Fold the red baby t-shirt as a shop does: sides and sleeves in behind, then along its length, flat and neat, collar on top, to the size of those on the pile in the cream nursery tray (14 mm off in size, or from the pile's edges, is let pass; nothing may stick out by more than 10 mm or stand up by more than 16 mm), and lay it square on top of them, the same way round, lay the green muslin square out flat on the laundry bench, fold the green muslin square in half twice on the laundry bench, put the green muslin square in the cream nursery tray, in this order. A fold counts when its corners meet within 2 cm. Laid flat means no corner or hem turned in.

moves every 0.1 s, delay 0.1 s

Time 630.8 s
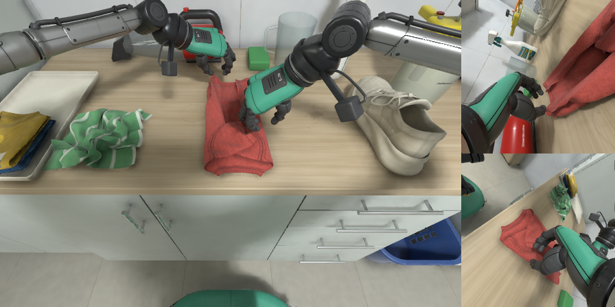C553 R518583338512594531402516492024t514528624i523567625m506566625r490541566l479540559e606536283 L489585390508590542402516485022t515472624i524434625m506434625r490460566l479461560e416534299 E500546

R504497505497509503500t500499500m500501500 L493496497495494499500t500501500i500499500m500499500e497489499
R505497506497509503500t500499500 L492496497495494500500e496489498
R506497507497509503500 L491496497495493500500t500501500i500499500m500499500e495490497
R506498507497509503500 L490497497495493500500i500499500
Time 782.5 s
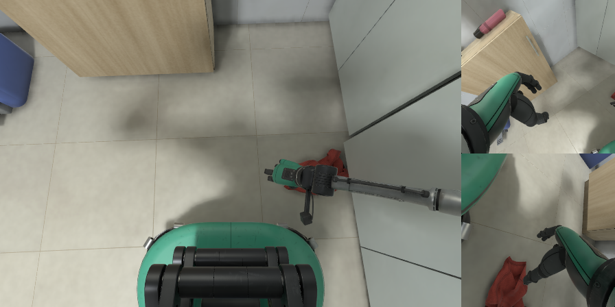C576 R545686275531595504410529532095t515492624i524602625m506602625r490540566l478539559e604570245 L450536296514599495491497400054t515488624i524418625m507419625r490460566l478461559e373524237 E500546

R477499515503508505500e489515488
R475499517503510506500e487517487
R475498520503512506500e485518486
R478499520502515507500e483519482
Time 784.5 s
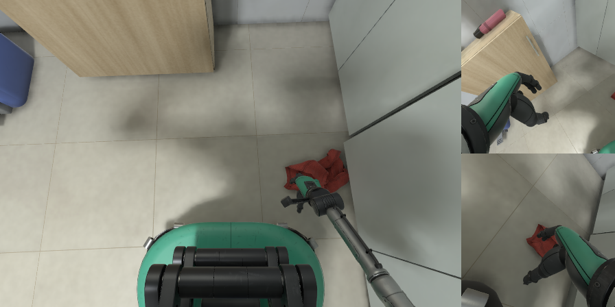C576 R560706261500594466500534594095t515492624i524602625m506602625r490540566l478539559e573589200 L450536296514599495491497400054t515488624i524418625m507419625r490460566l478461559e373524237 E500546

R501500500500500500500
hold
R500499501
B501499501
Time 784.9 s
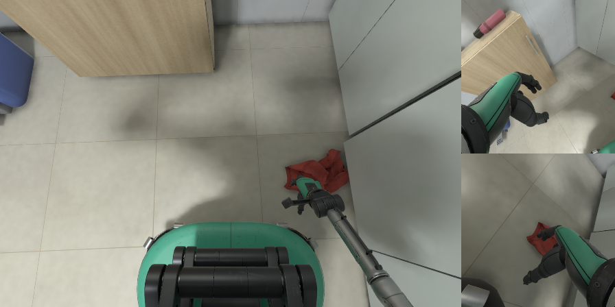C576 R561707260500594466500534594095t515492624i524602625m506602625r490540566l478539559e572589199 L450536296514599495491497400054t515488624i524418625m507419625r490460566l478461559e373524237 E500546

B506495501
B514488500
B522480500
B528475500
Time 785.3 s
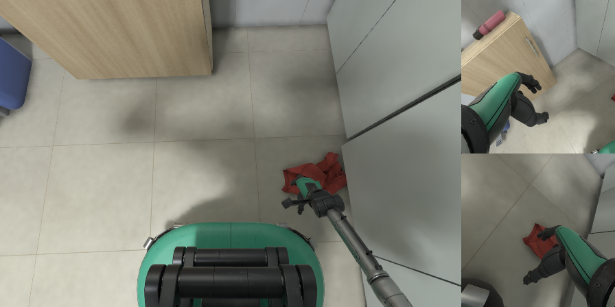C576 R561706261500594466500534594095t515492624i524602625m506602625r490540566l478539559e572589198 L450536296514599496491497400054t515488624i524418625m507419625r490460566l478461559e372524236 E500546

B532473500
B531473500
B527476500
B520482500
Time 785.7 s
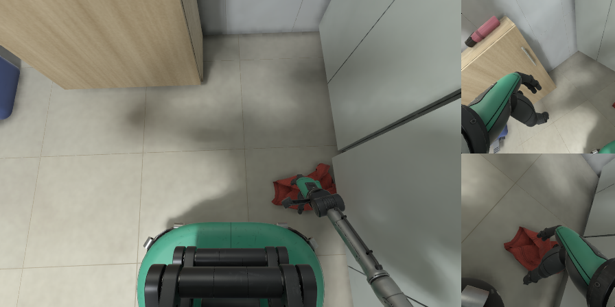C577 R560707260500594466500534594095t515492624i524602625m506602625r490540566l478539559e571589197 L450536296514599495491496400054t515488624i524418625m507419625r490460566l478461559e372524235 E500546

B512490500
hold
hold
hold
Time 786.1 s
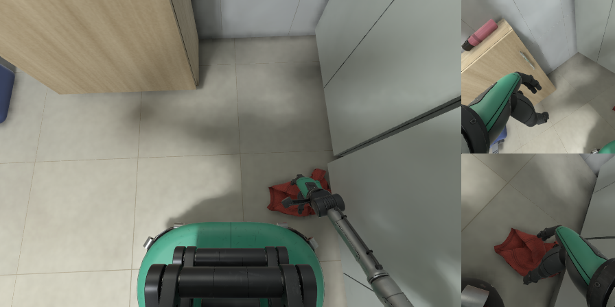C576 R561706261500594466500534594095t515492624i524602625m506602625r490540566l478539559e572589199 L450536296514599495491496400054t515488624i524418625m507419625r490460566l478461559e373524237 E500546

hold
hold
hold
hold
R501505500501500500500t500499500i500501500
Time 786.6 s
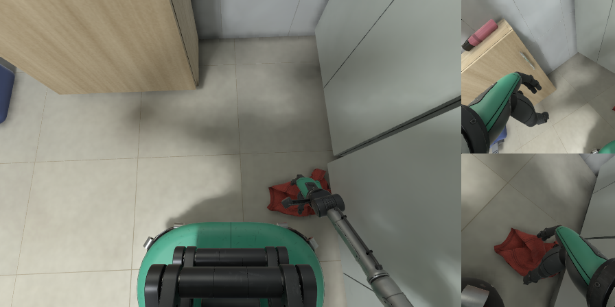C576 R561707261500594466500534594095t515492624i524602625m506602625r490540566l478539559e572589199 L450536296514599495491497400054t515488624i524418625m507419625r490460566l478461559e373524237 E500546

R502511501t500498500i500502500m500502500
R502515502502500500500
R502516502t500498499i500501499m500502500
R502516501502500500500
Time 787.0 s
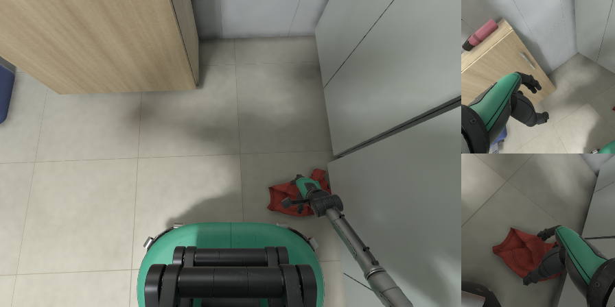C576 R561711261500595467500533595096t515491624i524604625m506604625r490540566l478539559e571590203 L450536296514599495491497400054t515488624i524418625m507419625r490460566l478461559e373524237 E500546

R502516501503500500500m500501500
R502516501503500500500t500498500i500504499m500502500
R502515501503500500500
R501513500503500500500
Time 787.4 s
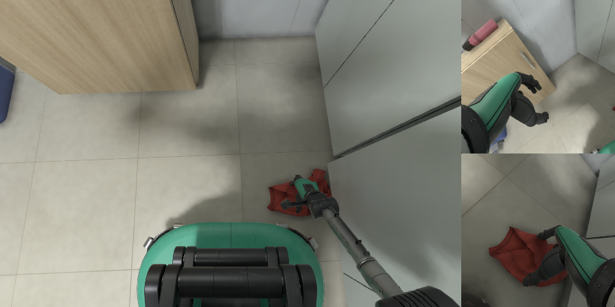C576 R562718262500596471500529596096t515489623i524601626m506605625r490540566l478539559e569592210 L450536296514599495491497400054t515488624i524418625m507419625r490460566l478461559e373524237 E500546

R500511500503500499500
R500510500502500499500
R500508500502500500500
R501507499502500500500
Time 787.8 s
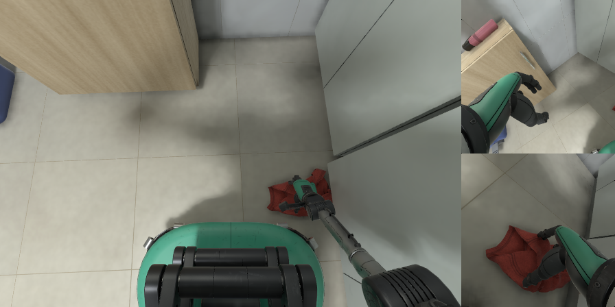C576 R562724262500597475501525597096t515488623i524604625m506606625r490540566l478539559e565594217 L450536296514599495491497400054t515488624i524418625m507419625r490460566l478461559e373524237 E500546

R500505499
R500503500501500500500
R500502500
R500501500501500500500
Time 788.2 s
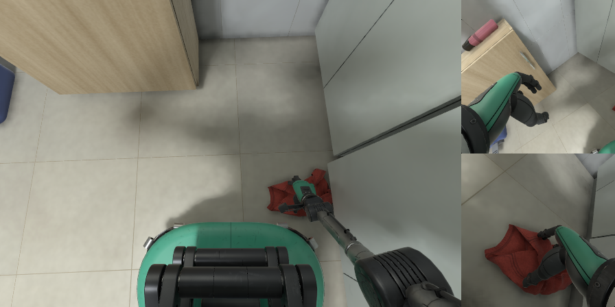C576 R562726262500597477501523597096t515488623i524604625m506606625r490540566l478539559e563594223 L450536296514599495491497400054t515488624i524418625m507419625r490460566l478461559e373524237 E500546

hold
hold
Rt500503501i500498500m500497500
R500500499
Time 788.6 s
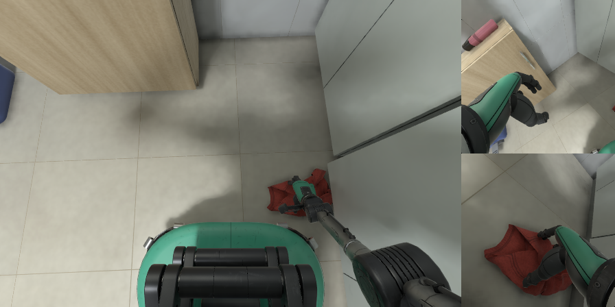C576 R562726262500598478500522598096t515488623i524604625m506606625r490540566l478539559e563594224 L450536296514599495491497400054t515488624i524418625m507419625r490460566l478461559e373524237 E500546

Rt500506501i500498500
R500500499t500504501i500502499
Rt500509502i500501500m500496501r500500499l501500499
Rt500501500i500504499m500498500r500500501l501500500
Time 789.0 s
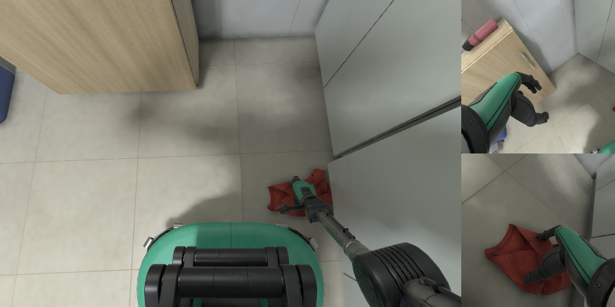C576 R562726262500597478500522597092t515493624i523598627m506604625r490540566l478539559e563594224 L450536296514599495491497400054t515488624i524418625m507419625r490460566l478461559e373524237 E500546

R500500500t500504501m500498500r499500500
Rt500512501i500497500m500494500r500500498l500500499
Rt500498500i500501500m500499500r500501500l500500501
Rt500498499m500499500r500500501l500500501
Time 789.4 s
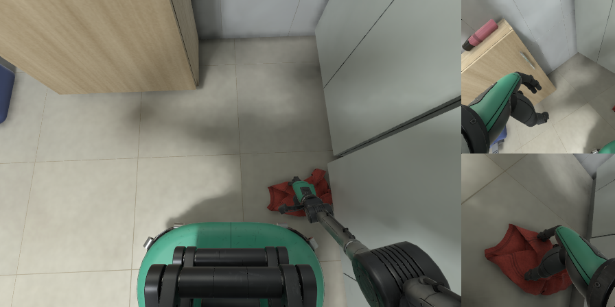C576 R562726262500598478501522598081t515502626i523598626m506599626r490540565l479539559e563594225 L450536296514599495491497400054t515488624i524418625m507419625r490460566l478461559e373524237 E500546

R500500499t500505500i500498501m500496500r500500499l500500499
Rt500499499i500497500m500498500r500500501l501500500
Ri500498500m500498500l501500500
Rr500500501l500500501
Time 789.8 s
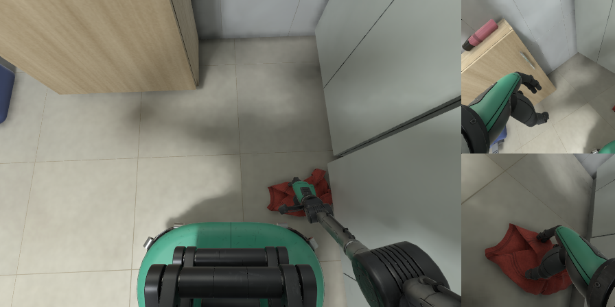C576 R562726262500598478501522597080t515501625i523597627m506596626r490540565l479539559e562594225 L450536296514599495491497400054t515488624i524418625m507419625r490460566l478461559e373524237 E500546

Rt500501500i500502500m500498500
Rt500510501i500497501m500494500r500500497l500500498
R501500499t500502500i500497500m500497500r500499500l501500500
Ri500499499r500500501
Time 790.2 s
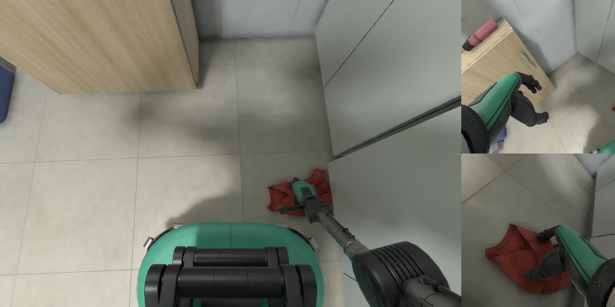C576 R562726262500597478501522597077t515503625i523597627m506593625r490540565l479539559e562594225 L450536296514599495491497400054t515488624i524418625m507419625r490460566l478461559e373524237 E500546

Ri500500499l500500501
Ri500499499
Ri500497500
Rt501508501m500495500r500500499l500500499
Rt500500499m500501500l501500500
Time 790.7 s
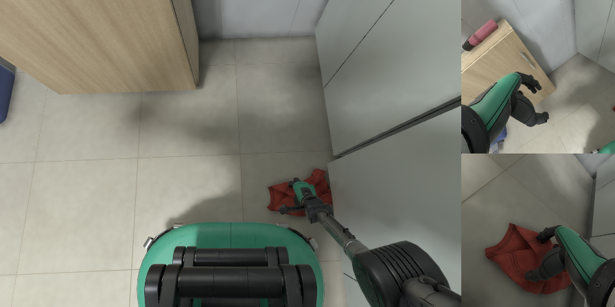C576 R562727261500597478501522597078t515500625i523594626m506593625r490540566l479539560e563594225 L450536296514599495491497400054t515488624i524418625m507419625r490460566l478461559e373524237 E500546

Rt500503500i500498500m500498500l500500499
Rt500510500i500493500m500494499r500500498l500501498
R500500499t500501500i500497500m500498500r500500501l500500501
Rt500506500i500498500m500497500r500500501l500500501
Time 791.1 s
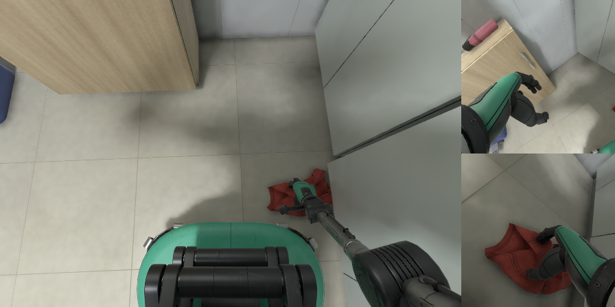C576 R563727261500597478501522597066t515508625i523590626m506588625r490540565l478539558e563594225 L450536296514599495491497400054t515488624i524418625m507419625r490460566l478461559e373524237 E500546

Rt500495499m500503500
Rt500499500i500499500m500499500
Rt500500499m500498500
Rt501510500i500496500m500493500r500500498l501500498
Rt500501500i500498500m500499500r499500500l501500500
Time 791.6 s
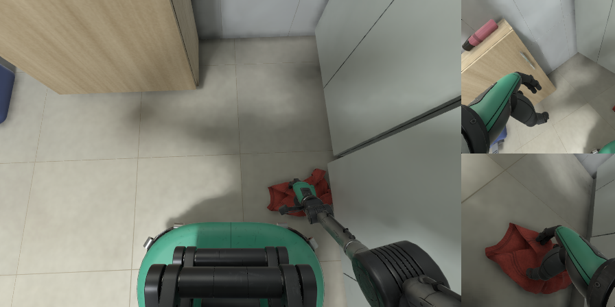C576 R563727261500597478501522597065t515508624i523589626m506587625r490540566l478539560e562594225 L450536296514599495491497400054t515488624i524418625m507419625r490460566l478461559e373524237 E500546

Rt500507500i500496500m500496500r500500499l500500499
R500500499t499498500i501500500m500499500r500500501l500500501
Rt500502500i500496500m500496500
R500500499m500497500
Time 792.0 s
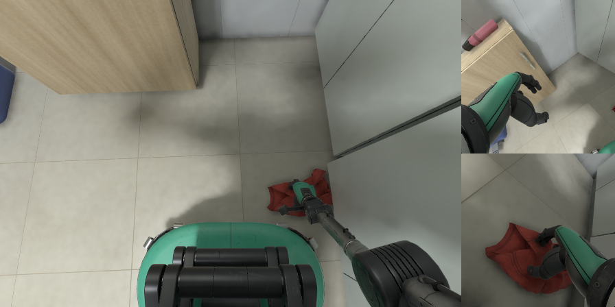C576 R563727261500597478501522597057t515512625i524586626m506583625r490540565l479539559e562594225 L450536296514599495491497400054t515488624i524418625m507419625r490460566l478461559e373524237 E500546

Ri500496500
Rt500501500i500500499
Rt500508499i500497499m500496499r500500499l500500499
R500500500t500501500i500498500m500498500r500501500l501500500
R500500499t500502500r500501500
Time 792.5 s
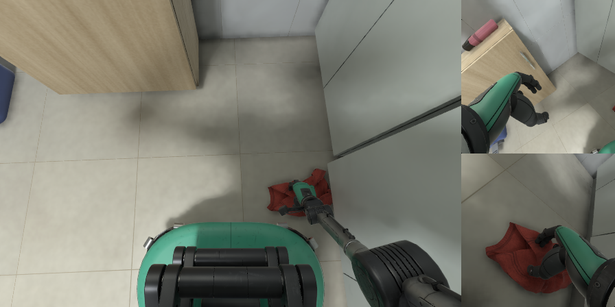C576 R563727261500597478501522597051t515514624i524582625m506580625r490540566l479539559e562594225 L450536296514599495491497400054t515488624i524418625m507419625r490460566l478461559e373524237 E500546

Rt501510499i500493500m500494499r500500499l500500499
Rt500501500i500498500m500498500r500499500l500500501
Rt500504500i500498500m500498500l499500500
R500500500t500510498i500494499m500494499r500500498l500500499
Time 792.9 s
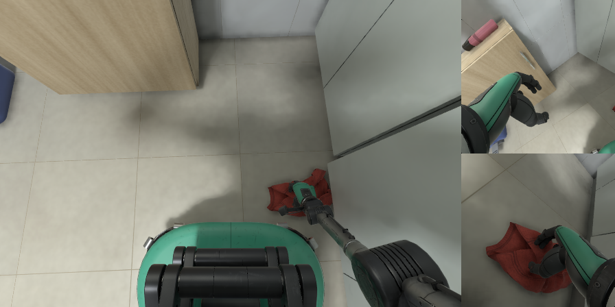C576 R562727261500597478501522597039t516522624i524576625m506575625r490540565l479539559e562594225 L450536296514599495491497400054t515488624i524418625m507419625r490460566l478461559e373524237 E500546

Rt500501500i500499500m500499500r500500501l501500500
Rt500509498i500494499m500495499r500501499l501500499
Rt499493501i500501501m500502501r500500502l500500501
R500500499t500496501l500500501
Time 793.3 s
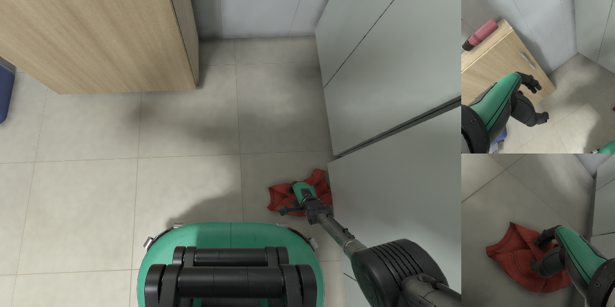C576 R563727261500597478501522597033t515525624i524574625m506573624r490540565l479539559e562594226 L450536296514599495491497400054t515488624i524418625m507419625r490460566l478461559e373524237 E500546

Rt500502500i500499500m500499500r500500501l500500501
Rt500500501i500497500m500498500
Rt500506499i500496499m500497499
Rt501511498i499493499m500494499r500500497l500500497
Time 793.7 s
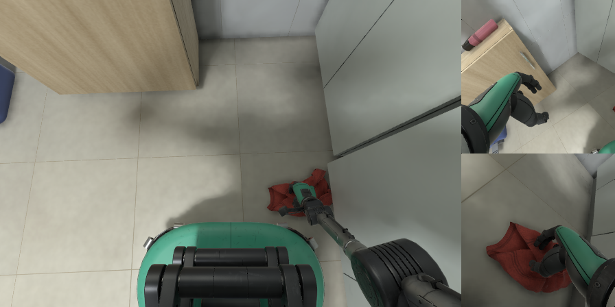C576 R563727260500597478501522597031t515525624i524572625m506572625r490540566l479539560e562594226 L450536296514599495491497400054t515488624i524418625m507419625r490460566l478461559e373524237 E500546

Rt500501500i500496500m500496500r499500500l501500500
R500500499t500503499i500498500m500499500
Rt501510497i500495499m500495499r500501499l500501499
Rt500500501i500497501m500497501r500500501l500500501
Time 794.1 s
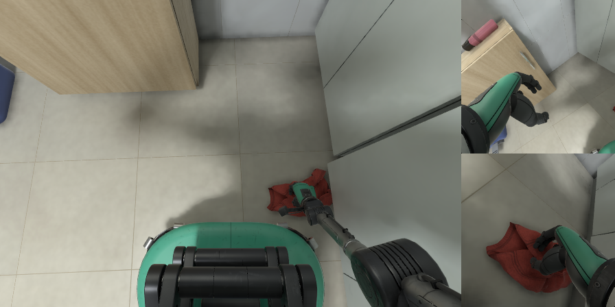C576 R563727260500597478501522597023t515530623i523567625m506568624r490540565l479539559e562594226 L450536296514599495491497400054t515488624i524418625m507419625r490460566l478461559e373524237 E500546

Ri500498501
Rt499496501i500501500m500501500r500500501l500500501
Rt499497501i501500500m500499500
R500500499t499500500i500499500
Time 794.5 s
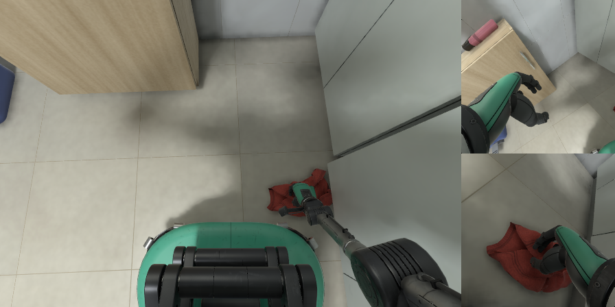C576 R563727260500597478501522597018t515531624i523564625m506565625r490540566l479539560e562594226 L450536296514599495491497400054t515488624i524418625m507419625r490460566l478461559e373524237 E500546

Rt500505499i500496499m500497499
Rt500501500i500498500m500499500
Rt501502500i500499500
Rt501509497i499496499m500496499r500500498l501500499
Rt500499500i500501500m501500500r500500501l501500500
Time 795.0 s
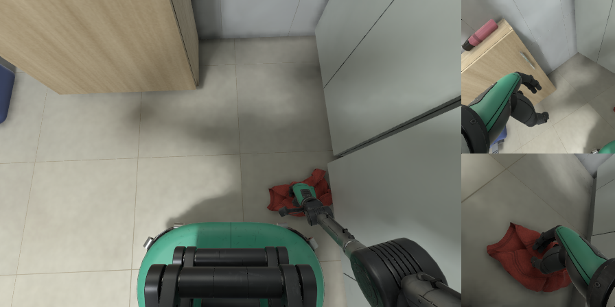C576 R563727260500597478501522597015t515533624i524562625m506563625r490540566l478539559e562594226 L450536296514599495491497400054t515488624i524418625m507419625r490460566l478461559e373524237 E500546

Rt500507498i500496499m500496499r500500499l500500499
Rt499495502i501501501m500500501r500500501l500500501
Rt500502500i500498500m500498500
Rt501511496i499494498m500494498r500500498l500500498
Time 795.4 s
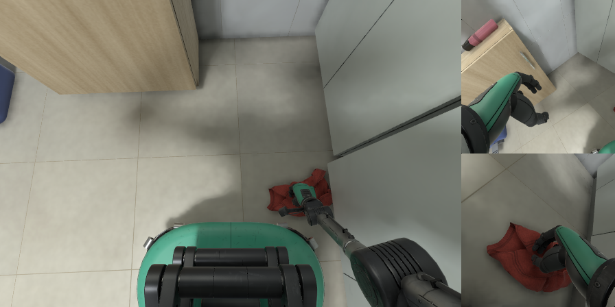C576 R563727260500597478501522597009t515536623i524560625m506561625r490540565l479539559e562594226 L450536296514599495491497400054t515488624i524418625m507419625r490460566l478461559e373524237 E500546

Rt500500501i500497500m500497500r500500501l500499500
R500500499t500502500i500499500m500499500r500500499
Rt499492503i501503502m500502502r500500502l501500502
Rt500501500i500499500m500499500r500500501l501500500
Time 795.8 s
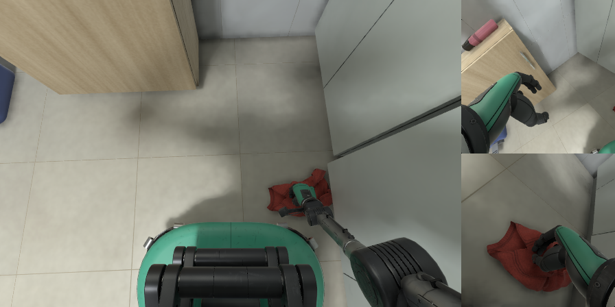C576 R563727260500597478501522597003t515539623i524557625m506558624r490540565l478539559e562594226 L450536296514599495491497400054t515488624i524418625m507419625r490460566l478461559e373524237 E500546

Rt501508497i499495498m500495498r500500498l501501498
Rt500502501i500496500m500496500r500500501l500501500
R500500499t500500502m500497501r500500501l500500501
Ri501499501m500498502
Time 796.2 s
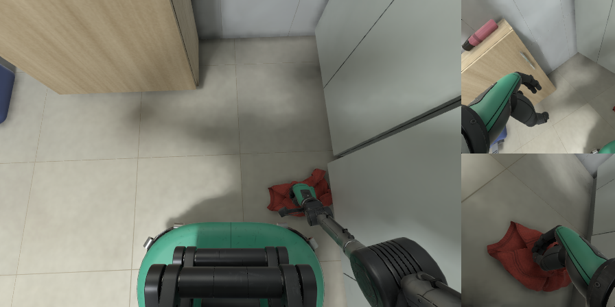C576 R563727260500597478501522597000t515542623i523555625m506554624r490540565l479540559e562594226 L450536296514599495491497400054t515488624i524418625m507419625r490460566l478461559e373524237 E500546

Rt500503501i500496501m500496501
Rt500506500i500495500m500495500
Ri500494499m500495500
Rt500506498i499495498m500497498r500500499
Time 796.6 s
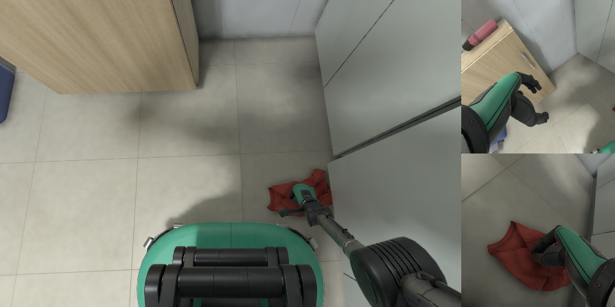C576 R563727259500597478501522597000t515542625i524551626m506551626r490540567l479539560e562594226 L450536296514599495491497400054t515488624i524418625m507419625r490460566l478461559e373524237 E500546

Rt501515494i498493497m499493496r500500497l500500498
Rt503525489i496489495m499489493l501500497
Rt504529487i496488495m498487493r500500497
Rm498487493r500500497l501501497
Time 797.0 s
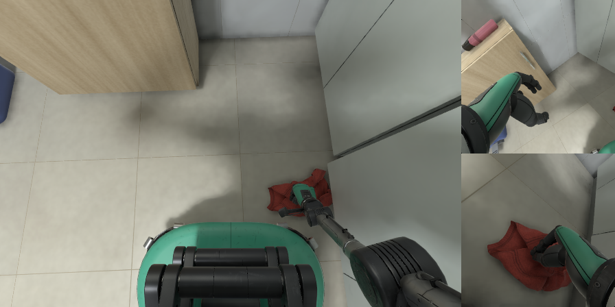C576 R563727259500597478501522597000t514542625i523546624m508549625r490540564l479539558e562594226 L450536296514599495491497400054t515488624i524418625m507419625r490460566l478461559e373524237 E500546

Rr500500497
Rr500500497l500500498
Rr500500497l500500498
Rt503527488l500500498
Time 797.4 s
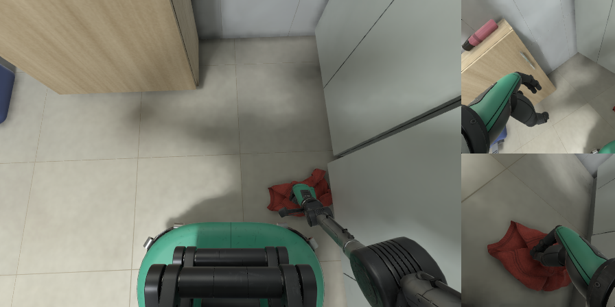C576 R563727259500597478501522597000t515544625i525546624m506549625r490540561l479540555e562594226 L450536296514599495491497400054t515488624i524418625m507419625r490460566l478461559e373524237 E500546

Rr500501497l500501498
Rl500501498
hold
Rr499501499l500501499
Rl500501499
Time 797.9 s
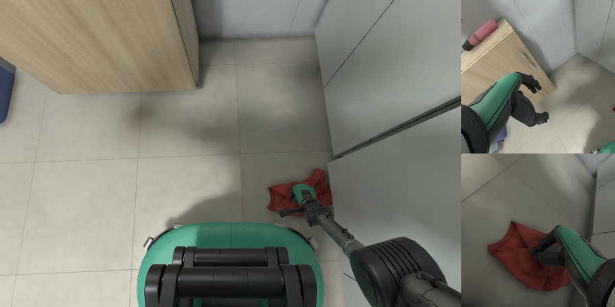C576 R563727259500597478501522597000t515544625i525546624m506549625r490541557l478541552e562594226 L450536296514599495491497400054t515488624i524418625m507419625r490460566l478461559e373524237 E500546

Rr500501499
Rr500501499
Rr500501499
Rr500501499
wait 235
R500497501499500500500
R500494501498500500500t503523490i496492496m499490494r500500501l500500501
R500491500498500500500t501508496i498500499m500499497r500499503l501498503
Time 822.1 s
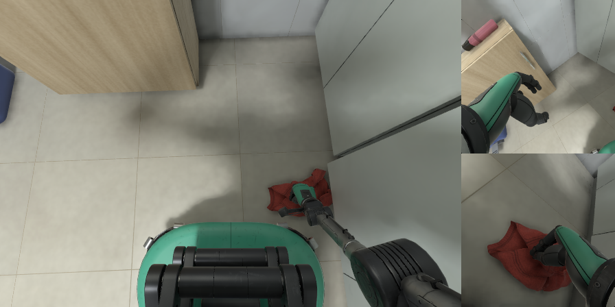C576 R562727260500597477500523597000t515544625i525546624m506549625r490543556l478542551e562594224 L450536296514599495491497400054t515488624i524418625m507419625r490460566l478461559e373524237 E500546

R499490500498500500500t500500499i499503500m500501499r500498508l501497505
R499490500498500500500t500492500i499508501m500507500r500498505l500498504
R499490501498500500500t500496500i500503500m500502500r500499503l500499503
R499490501497500500500t500492500i500507500m500507500r500500502
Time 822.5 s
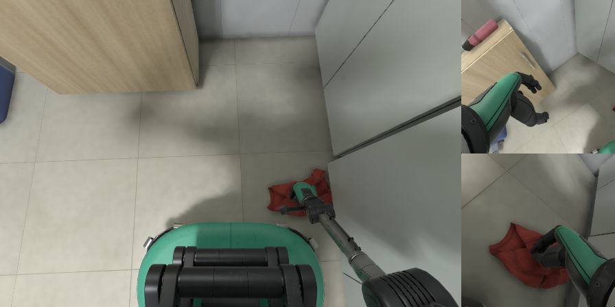C576 R562723260500597474500526597000t515542624i524551625m506552625r490541562l479539555e565593214 L450536296514599495491497400054t515488624i524418625m507419625r490460566l478461559e373524237 E500546

R498491501497500500500t500497500i499503500m500502500l501500502
R498493501497500500500t500493500i499508500m500507500r500500502
R499494501497500500500t500497500i500503500m500502500r500500502l500500502
R498495502497500499500t500493500i500507500m500507500r500500502
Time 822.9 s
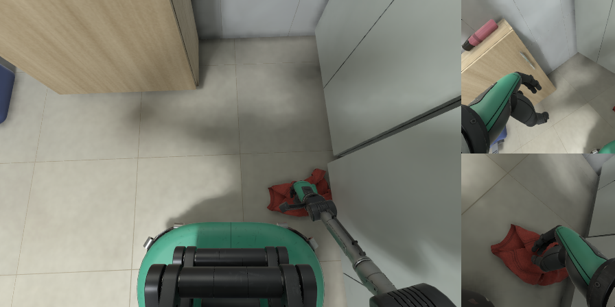C576 R562719260500595470500530595006t515536624i524558625m506558625r490540564l479539558e567593210 L450536296514599495491497400054t515488624i524418625m507419625r490460566l478461559e373524237 E500546

R498496502497500499500t500498500i500502500m500502500l500500502
R498496502498500499500t500493500i500507500m500507500
R498496502498499499500t500498500i500502500m500502500
R498497502497499499500t500493500i500507500m500507500
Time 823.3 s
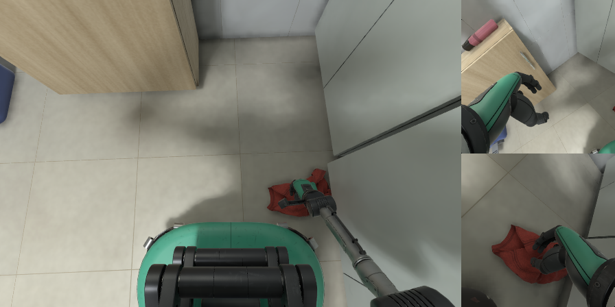C576 R561717261501594466501534594017t515531624i524563625m506563625r490540566l479539560e567593209 L450536296514599495491497400054t515488624i524418625m507419625r490460566l478461559e373524237 E500546

R498497502497500499500t500498500i500502500m500502500
R498497503498500499500t500493500i500507500m500507500
R498498503498500499500t500498500i500502500m500502500
R498499502498500499500t500493500i500507500m500507500
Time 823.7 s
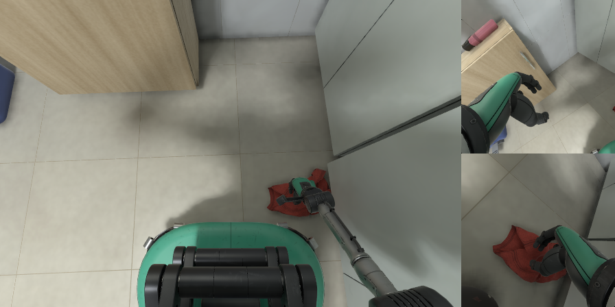C576 R560716261503593462501538593028t515525624i524569625m506569625r490540566l479539560e567593209 L450536296514599495491497400054t515488624i524418625m507419625r490460566l478461559e373524237 E500546

R498499502498499499500t501498500i500502500m500502500
R499499502498499500500t501493500i500507500m500507500
R499499503498500500500t500498500i500502500m500502500
R499499502t500493500i500507500m500507500
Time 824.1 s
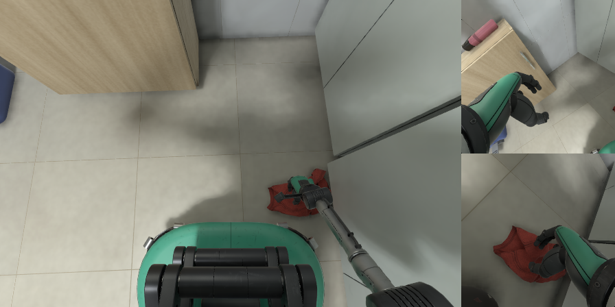C576 R559716262504591459500541591039t515520624i524574625m506574625r490540566l479539560e566593210 L450536296514599495491497400054t515488624i524418625m507419625r490460566l478461559e373524237 E500546

R498499502499500499500t500489500i500510500m500510500
Rt500484500i500515500m500515500
Rt500482500i500517500m500517500
Rt500482499i500516500m500518500
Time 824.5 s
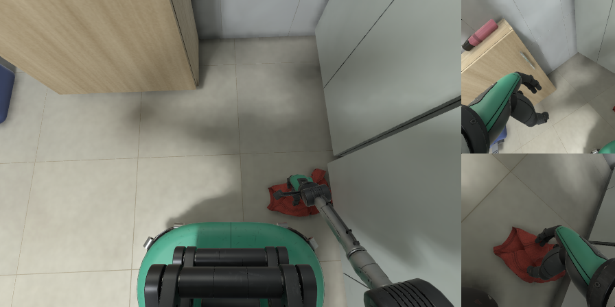C576 R559715263505591458501542591062t515509624i524586625m506586625r490540566l479539560e565593211 L450536296514599495491497400054t515488624i524418625m507419625r490460566l478461559e373524237 E500546

Rt500485498i500514498m500515500
Ri500508499
Ri500504499
hold
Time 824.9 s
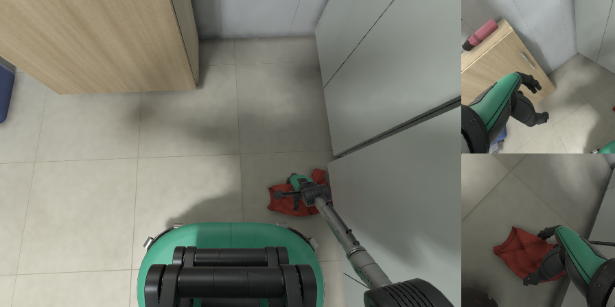C576 R559715263505591458501542591096t515489623i524605624m507605625r490540566l479539560e565593211 L450536296514599495491497400054t515488624i524418625m507419625r490460566l478461559e373524237 E500546

hold
hold
B501500500
B506500500
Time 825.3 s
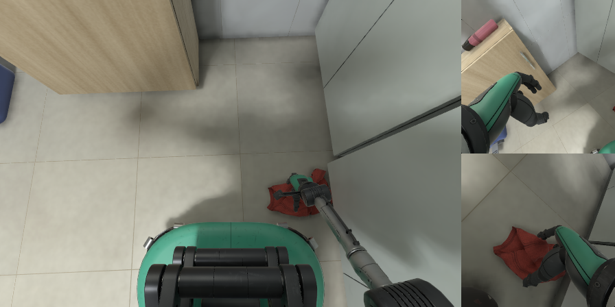C576 R559715263505591458501542591096t515488623i524603625m507606625r490540566l479539560e565593211 L450536296514599495491497400054t515488624i524418625m507419625r490460566l478461559e373524237 E500546

B513499500
B517499500
B515500500
B508500500
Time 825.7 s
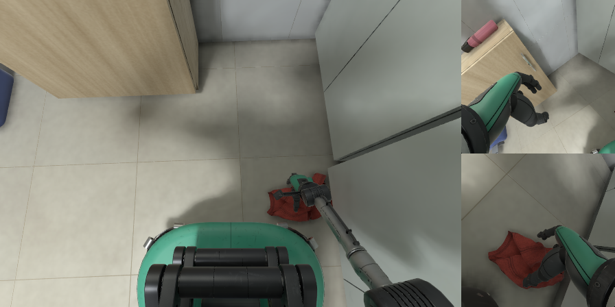C577 R559715263505591458501542591096t515488623i524603625m507606625r490540566l479539560e565593210 L450536296514599495491496400054t515488624i524418625m507419625r490460566l478461559e373524236 E500546

hold
hold
hold
hold
